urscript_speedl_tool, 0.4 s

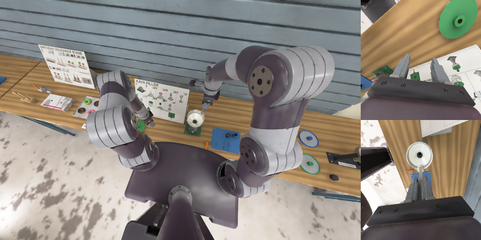R 137 552 365, 0 100 0, 22 0 97, 11. L -213 782 372, 10 99 7, -61 1 79, 54. Base. Camera 1686, 0 90 45, 100 0 0

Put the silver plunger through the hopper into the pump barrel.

speedl(in_tool([0.066, -0.003, 0.038, 0.00, 0.00, 0.00]), a=5) # right
rq_move(255) # right
speedl(in_tool([0.161, 0.147, 0.082, 0.01, 0.16, -0.01]), a=5) # left
rq_move(110) # left
set_base([0.000, 0.000, 0.000])
